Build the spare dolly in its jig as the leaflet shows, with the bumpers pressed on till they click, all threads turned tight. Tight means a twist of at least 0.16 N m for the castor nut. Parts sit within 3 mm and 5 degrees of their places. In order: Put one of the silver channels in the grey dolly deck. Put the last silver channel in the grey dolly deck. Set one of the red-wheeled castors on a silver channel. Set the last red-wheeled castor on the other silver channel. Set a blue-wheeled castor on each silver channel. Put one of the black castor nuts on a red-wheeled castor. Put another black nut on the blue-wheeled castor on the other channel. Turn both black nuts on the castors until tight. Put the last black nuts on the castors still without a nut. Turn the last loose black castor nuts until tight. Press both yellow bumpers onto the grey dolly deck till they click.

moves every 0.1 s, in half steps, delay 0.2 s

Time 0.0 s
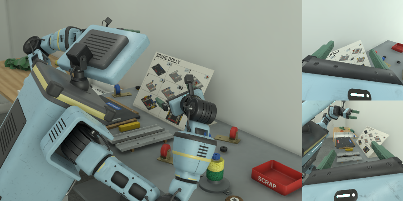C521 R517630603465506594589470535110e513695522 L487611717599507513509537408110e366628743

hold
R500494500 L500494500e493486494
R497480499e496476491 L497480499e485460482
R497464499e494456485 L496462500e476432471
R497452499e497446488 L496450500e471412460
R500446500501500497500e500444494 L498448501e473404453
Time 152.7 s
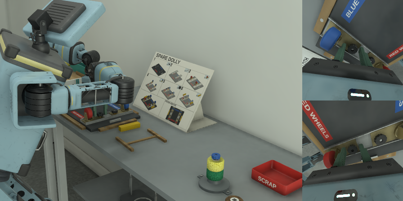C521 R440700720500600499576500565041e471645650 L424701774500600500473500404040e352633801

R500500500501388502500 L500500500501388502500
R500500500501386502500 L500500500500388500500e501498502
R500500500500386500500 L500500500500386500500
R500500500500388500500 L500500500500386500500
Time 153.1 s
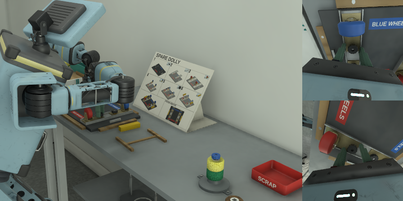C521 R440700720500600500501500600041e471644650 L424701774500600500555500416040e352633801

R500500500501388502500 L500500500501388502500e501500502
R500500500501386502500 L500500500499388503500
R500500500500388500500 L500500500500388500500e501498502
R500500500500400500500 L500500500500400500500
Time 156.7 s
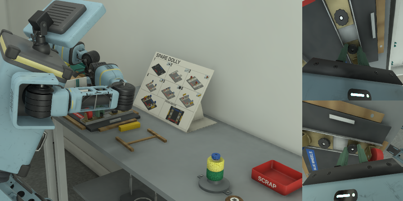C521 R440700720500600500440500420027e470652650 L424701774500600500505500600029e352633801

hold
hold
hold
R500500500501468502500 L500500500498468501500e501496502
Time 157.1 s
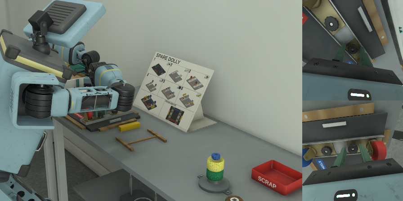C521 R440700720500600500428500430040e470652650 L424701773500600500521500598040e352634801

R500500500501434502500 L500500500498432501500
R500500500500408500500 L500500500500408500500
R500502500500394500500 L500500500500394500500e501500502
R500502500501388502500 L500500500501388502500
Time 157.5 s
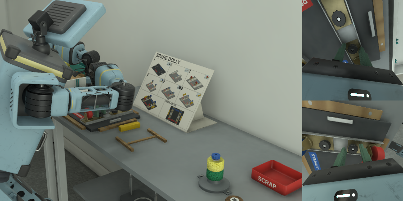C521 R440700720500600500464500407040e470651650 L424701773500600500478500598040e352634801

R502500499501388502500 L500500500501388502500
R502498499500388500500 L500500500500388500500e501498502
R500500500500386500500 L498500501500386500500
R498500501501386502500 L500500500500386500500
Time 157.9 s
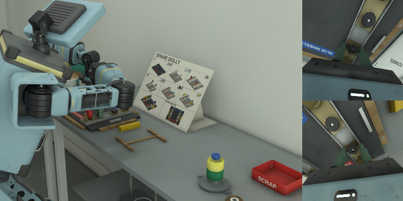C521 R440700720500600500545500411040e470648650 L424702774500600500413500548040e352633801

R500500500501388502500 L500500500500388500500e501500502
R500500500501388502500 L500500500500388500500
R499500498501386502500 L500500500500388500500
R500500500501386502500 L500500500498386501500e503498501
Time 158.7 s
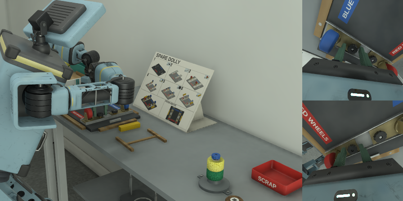C521 R440700720501600499582500557040e471645650 L424702774500600500463500407040e352634801

R500500500501388502500 L500500500500386500500
R500500500501388502500 L500498500500388500500
R500500500501386502500 L500500500501388502500e503498501
R500500500500386500500 L500500500501386502500
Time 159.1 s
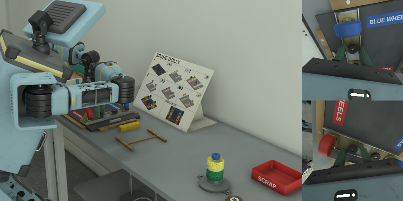C521 R440700720500600500512500599040e471644650 L424701774500600500546500411040e352634801

R500500500500388500500 L500500500500386500500
R500500500501388502500 L500502500500388500500e501500502
R500500500501386502500 L500500500500388500500
R500500500500388500500 L500498500498388501500
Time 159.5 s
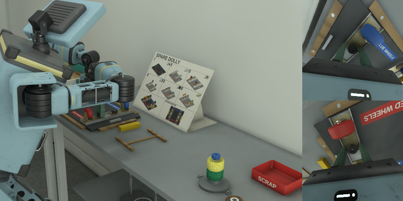C521 R440700720500600500433500574040e471643650 L424702774500600500597500476040e352634801

R500500500500400500500 L500500500499400503500e501498502
R501500502500418500460 L501500502501418502460
R503500501500452500500 L500500500500452500500
R500500500500488500500 L500500500500488500500
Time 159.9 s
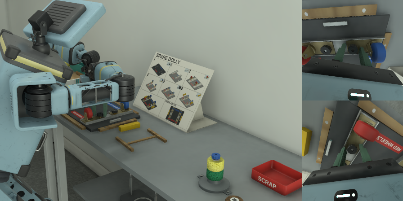C521 R440700720500600500400500509033e471643650 L424701774500600500588500548030e352633801

R500500500500528500500 L500500500500526500500
R500500500500560500500 L500502500500560500500
R500500500500586500500e500504500 L500502500500586500500e500494500
R500500500500604500500 L500502500500604500500
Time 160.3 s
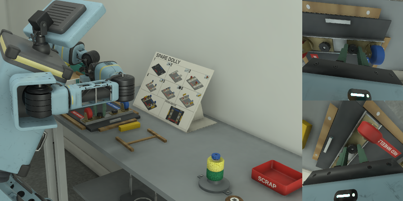C521 R440700720500600500403500524028e471643650 L424701774500600500594500534028e352634801

R500500500499612498500 L500502500499612498500
R500500500499612498500 L500502500499612498500
R498500501499612498500 L500502500499614498500e499498503
R498500501499614498500 L499502498499614498500
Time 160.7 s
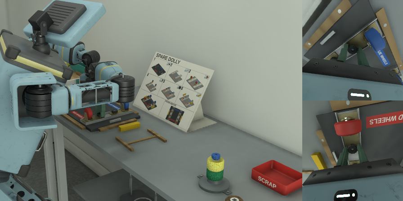C521 R440700720500600500451500587028e471644650 L424701774500600500590500456028e353634801

R498500501497614499500 L499502498499612498500
R498500501498612501500 L497502499499612498500e496500501
R498500501500612500500 L498502501499614498500
R499500503499614498500 L498502501497614499500
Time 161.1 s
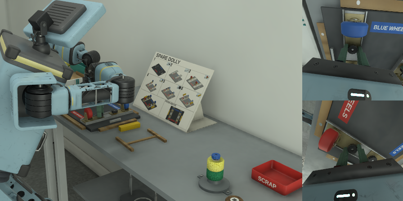C521 R440700720500600500533500595028e471645650 L424701774500600501526501403028e353633801

R499500503499614498500 L498502501497614499500e498498501
R499500503499614498500 L498502501497614499500
R499500503500614500500 L498502501498612501500
R500500504501612497500 L498502501500612500500
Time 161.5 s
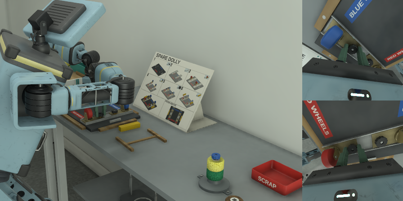C521 R440700720500600499593500537028e471646650 L424701774500600500444501417028e352633801

R500500504501612497500e501502502 L498502501500614500500e500496500
R500500504499614498500 L498502501500614500500
R501500504499614498500 L498502501500612500500
R501500504501614497500e498514501 L498502501500612500500
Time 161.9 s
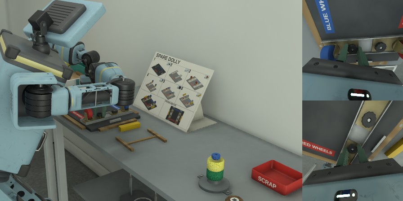C521 R440700720499600499589500455028e471647650 L424702773500600500401500488028e352633801

R501500504499614496500 L498502501500614500500
R501500504499612496500 L498502501500614500500e501498502
R503500503499612496500 L500502500500614500500
R503500503499614498500 L500502500499614498500
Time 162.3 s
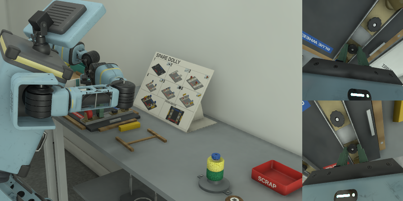C521 R440700720499600500525500403028e470649650 L424702774500600500425500566028e352633801

R503500501499614498500 L500502500499612498500e498498501
R503500501499602498500 L500502500500600500500
R503500501497584499512 L500502500498584501512
R503500501497554499500 L500502500498554501500
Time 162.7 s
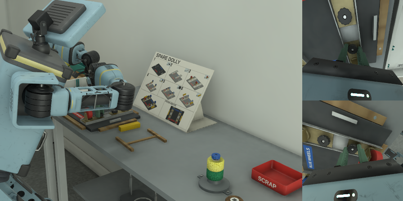C521 R440700720500600501447500415028e470651649 L424702774500600501497499600028e353633801

hold
hold
hold
hold
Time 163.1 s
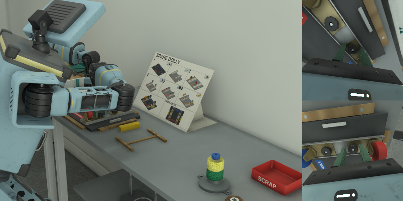C521 R440700720500600500428500430040e470652650 L424702774500600500520500598040e353633801

R500500500500474500500 L500498500500474500500
R500500500501444502500 L500500500500446500500
R500500500501418502500 L500500500500418500500e498496501
R500500500500398500500 L500500500500398500500
R500500500502390499500 L500500500500390500500
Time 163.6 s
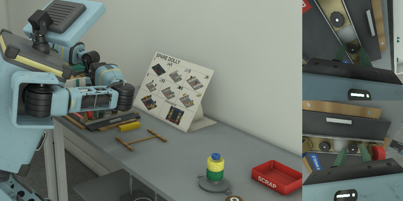C521 R440700720499600500459500409040e470651650 L424702774500600500484500599040e352633801

R500502500501388502500 L498502501501388502500
R500500500501386502500 L500498500501386502500e501496502
R500500500501386502500 L502500499500386500500
R499500498501388502500 L502500499500388500500
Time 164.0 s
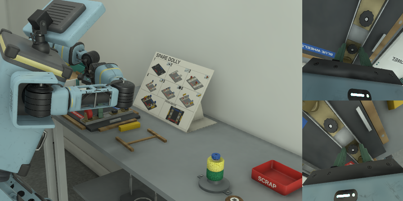C521 R440701720500600500540500408040e470648650 L424702774500600500415500553040e352633801

R500500500500388500500 L498500501500388500500e498498501
R500500500500388500500 L500500500500386500500
R500500500501388502500 L500500500500388500500
R500500500501386502500 L500500500499388503500
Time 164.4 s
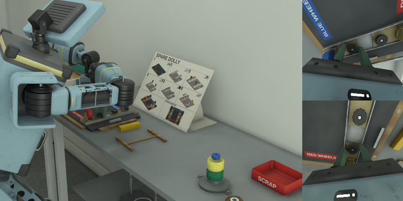C521 R440701720500600499595500469040e470646650 L424702774501600500404501472040e352633801

R500500500501386502500 L500500500500386500500e501498502
R500500500501388502500 L500500500500388500500
R500500500501388502500 L500498500500388500500
R500498500500388500500 L500500500501386502500e503498501
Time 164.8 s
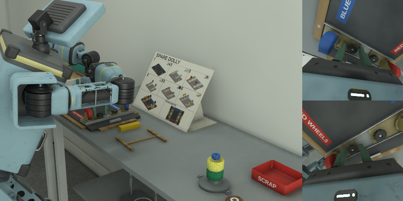C521 R440701720500600500586500551040e471646650 L424702774500600500457500410040e352633801

R500500500500388500500 L500502500501388502500
R500500500501386502500 L500500500500388500500
R500500500501386502500 L500500500500388500500e499500503
R500500500501388502500 L500500500500388500500
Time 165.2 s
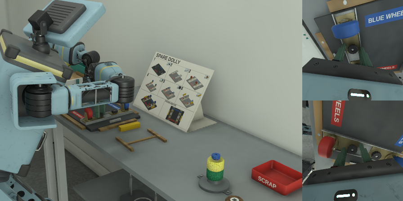C521 R440700720500600500518500598040e471644650 L424702774500600500540500408040e352634801

R500500500501392502500 L500500500500390500500
R500500500500408500500 L500500500500408500500e501496502
R500500500500432500460 L500500500500432500460
R500500500500464500500 L500498500500464500500
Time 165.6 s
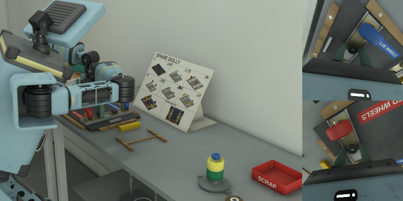C521 R440700720500600500443500582040e471644650 L424702774500600500593500463040e352634801

R500500500500494500500 L500500500498494501500
R501500502500526500500 L500500500498526501500
R501500502500554500500 L500500500500554500500
R501500502500584500500 L500500500502582499500
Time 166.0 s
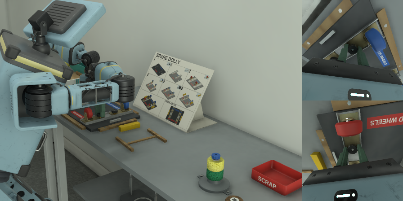C521 R440700720500600500437500578028e471643650 L424702774500600499596499471027e352633801

R501500502499606498500 L500500500500604500500e503498501
R501500502499616498500 L500500500500614500500
R501500502499618498500 L500500500499618498500
R501500502499618498500 L500500500499618498500e498498501
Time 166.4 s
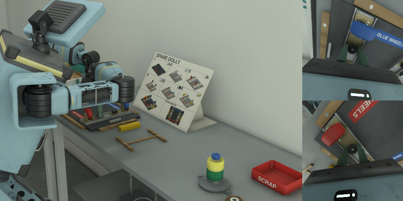C521 R440700720500600500504500600028e471644650 L424702774500600500552500415027e353634801

R501500502499618498500 L500500500499618498500
R501500502499618498500 L500500500499616498500
R501500502499618498500 L500500500499616498500e496498501
R501500502499620498500 L500500500499618498500
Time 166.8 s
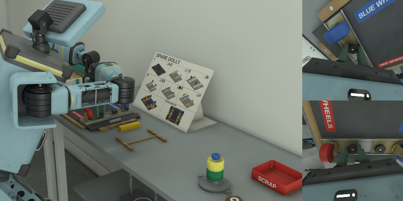C521 R440701720500600500579500561028e471645650 L424702774500600500467500405026e353634801

R501500502499620498500 L500500500497618499500
R501500502499618498500 L500500500497616499500e496500501
R501500502499618498500 L500500500497616499500
R501500502499618498500 L500500500499618498500
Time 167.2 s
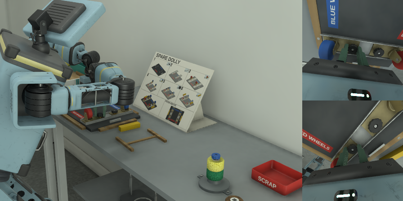C521 R440701720500600500598500478028e471647650 L424702774500600500406500465026e353633801

R501500502499618498500e499504503 L500500500499618498500e500496500
R501500502499620498500 L500500500500616500500
R501500502499616496500 L500500500499614498500
R501500502497598497500 L500500500497596499500
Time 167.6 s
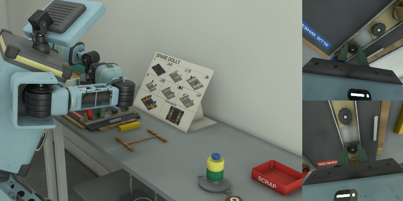C521 R440701720499600500545501411028e471648649 L424702774500600501413500550026e353633801

R501500502497574499500 L500500500500572500500
R498500501500542500500 L500500500500542500500
hold
R499500503500504500500
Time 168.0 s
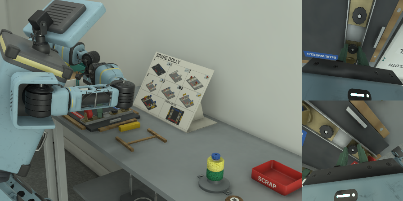C521 R440701720500600500493500400028e470649650 L424702774500600500450500586028e353634801

hold
R499500503500504500500
R499500503500516500500
R499500503500528500500e498514501
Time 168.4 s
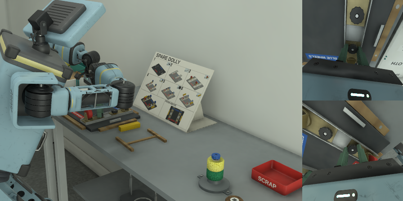C521 R440701720500600500490500400027e470649650 L424702774500600500450500587028e353634801

R499500503500534500500 Le497492499
R499500503500534500500
R501500502500524500500
hold
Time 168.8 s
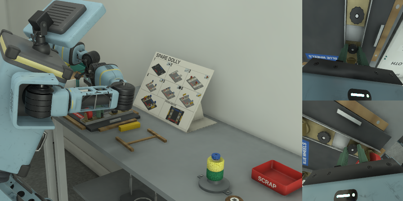C521 R440701720500600500471500404027e470651650 L424702774500600500450500587028e353633801

hold
R500502500500506500513 L498502501500504500512
R498500501
R500490500 L500494500
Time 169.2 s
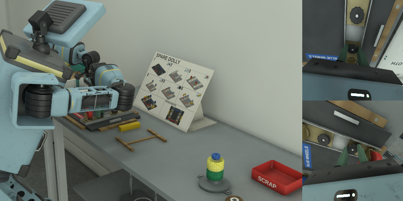C521 R440701720500600500468500405028e470651650 L424702774500600500451500587033e353633801

R504474499500500500500 L500484500
R520460486498492494500 L502466499
R540454469497482488500 L503454503500500500516
R565466447496466480500 L516448509498490501500
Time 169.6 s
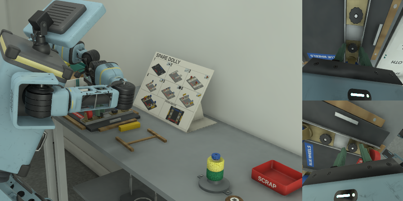C521 R442696719501600499469500405040e471648649 L424698774500600500452500588040e352633801

R583484433495450472500 L529450514497478503500e525472497
R587498432498442467500 L542456520495460509500
R580502441501440463500 L550466523492442512500
R566502455505442464500 L555478526487432511500
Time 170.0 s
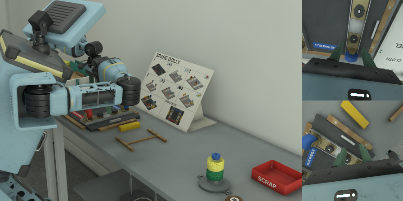C521 R458691706521598501502501400040e479641636 L430687777497600497438500578056e357628801

R552500467507446467500 L558484527487428510500
R536500477508456476500 L560488526486428508500
R525500486508466482500e512488453 L561492525485430506500e545492493
R514500492506480489500 L562496527484428504500e536494492
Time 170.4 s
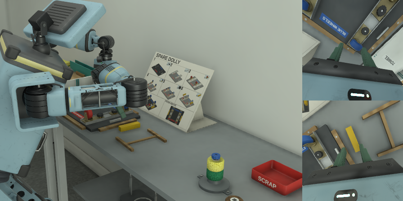C521 R469691698541590518541500409040e484638621 L442683782494599485406500535056e368625800

R507500497502490495500 L565498528483428500500e532502494
R502502499 L567500529484428498500e532504494
R500502500500500500500 L567502529484428498500e528504494
L567500529484428493500
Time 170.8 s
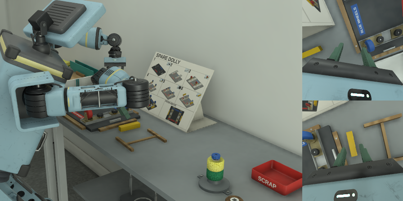C521 R471691697543587525551499414040e485637617 L457683788505596472402500481056e376625798

L566502532486428491500
L568502531487428490500
L569504533489428489500
L568506536490428487500
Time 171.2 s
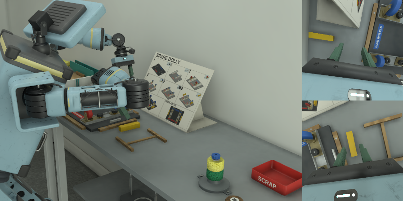C521 R471691697543587525550500414040e485637617 L471683795527591470426500433056e380627797

L567504538492428486500e512498497
R500500500 L561504536494428485500e511490496
Re500496500 L556502534496430484500e510484494
L544502530498434484500
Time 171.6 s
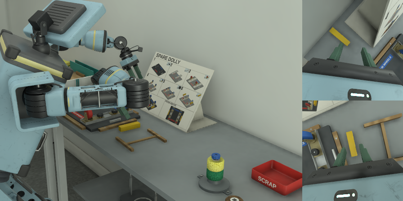C521 R471691697543587525550500414040e485636617 L486684803549586485472499404056e383627796

L535502525500438485500
L524498518501446487500
L516500513503458490500e510488494
L510500509502474495500e507502497
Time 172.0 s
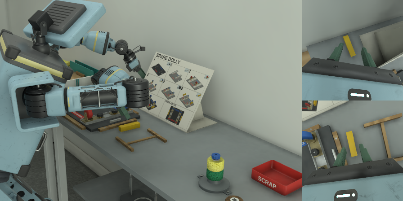C521 R471691697543587525550500414040e485636617 L494684808560580510517500401056e386622794

L507502506501486497500e506508500
L501502504500492500500
hold
L500504500500500500500
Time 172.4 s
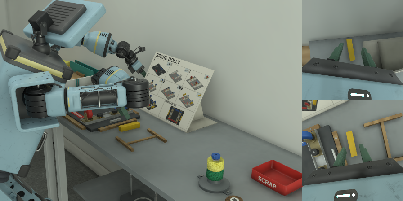C521 R472691697543587525550500414040e485636617 L496684810560578519530500405056e387623794

hold
L500500500
R504506505500498500500 L500512500
R509518512 L502530499500502500500
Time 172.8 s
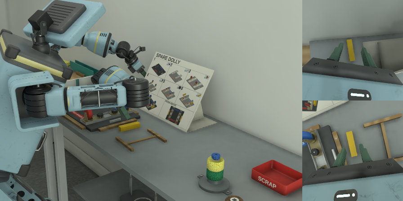C521 R471691697543587525550500414040e485636617 L496685810560578519530500405056e387623794

R512534515500498500500 L508554499
R515546516500496500500 L513570501500502500500
R513550512 L514572503500502500500
R510546509 L515562505
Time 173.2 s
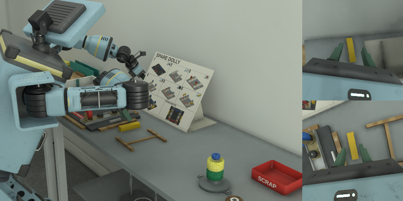C521 R474698699543587526552499415040e485640618 L497695810560578518529500404056e390628793

R507534506 L512546504
R505524502 L510534503
R503514501 L507520502
R502510499 L503510501
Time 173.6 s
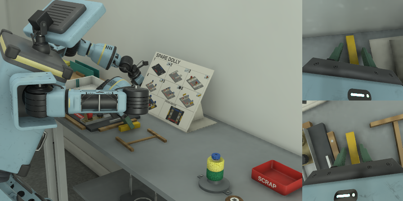C521 R476706701543587526553500415040e485645619 L500706810560578518528500404056e395634792

L500504500
hold
R500502500
R500502500500500500460 L500502500500500500460
L500502500500500500460
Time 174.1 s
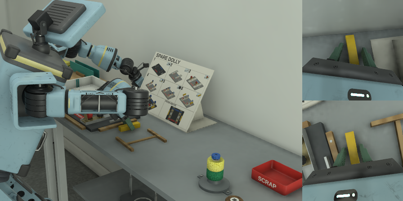C521 R476707701543587526553500415041e485646618 L500707810561578518528500404056e396635791

L500502500500500500460
L501500497500500500461
hold
hold
